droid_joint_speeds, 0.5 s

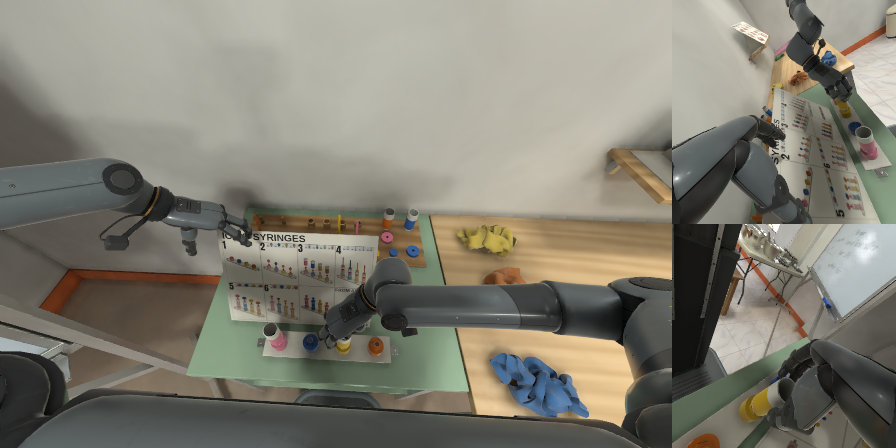R joints 42 53 -84 128 66 -46 -37, 288 -7 140, 2 0 -100, -41 91 -1, 44, tips 16 17 123, 26 77 125, 6 77 124, -13 40 66. L joints 62 109 -78 132 126 -39 -53, 420 279 315, 0 0 -100, -34 94 0, 96, tips 17 12 122, 29 -106 123, 6 -107 125, -13 -40 66. Torso joints 837. Base. Camera 126 3 785, 61 3 -79, 5 -100 0

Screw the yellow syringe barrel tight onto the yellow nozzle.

[0.51, -0.59, -0.11, -0.53, 0.89, -0.97, -1.75, 0.55, 0.000, 0.000, 0.000, 0.000, 0.000, 0.000, 0.000, 0.000, 0.000, 0.000, 0.000, 0.000, 0.00, 0.00, 0.00, 0.00, 0.00, 0.00, 0.00, 0.00, 0.000, 0.000, 0.000, 0.000, 0.000, 0.000, 0.000, 0.000, 0.000, 0.000, 0.000, 0.000, 0.000, 0.000, 0.000, 0.000]
